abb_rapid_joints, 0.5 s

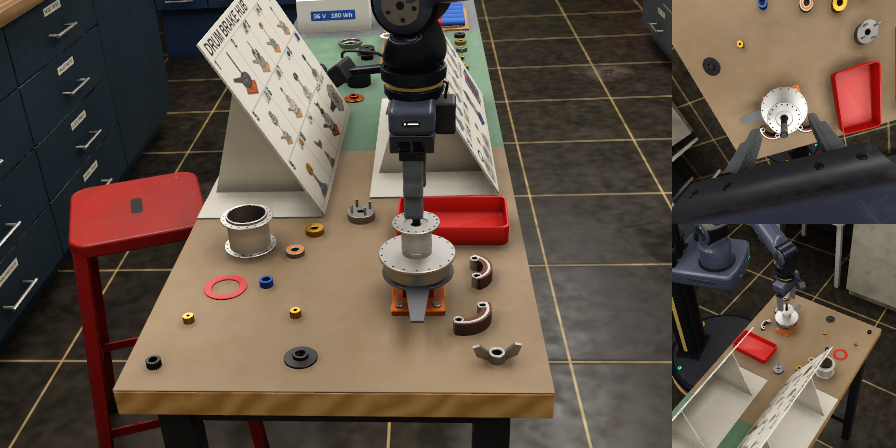R joints 35 34 85 0 61 -15, 437 -268 142, 1 -1 -100, -35 -94 0, 68. Torso joints 518. Camera 682 545 573, -16 -86 -48, -97 22 -7
MoveAbsJ [35.5,33.8,84.5,0.1,61.0,-15.3], vmax, fine, tool0;
g_MoveTo 68.4;
Set_torso [517.9];

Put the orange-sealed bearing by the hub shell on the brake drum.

MoveAbsJ [36.6,37.9,74.4,0.0,67.1,-11.4], vmax, fine, tool0;
g_MoveTo 38.4;
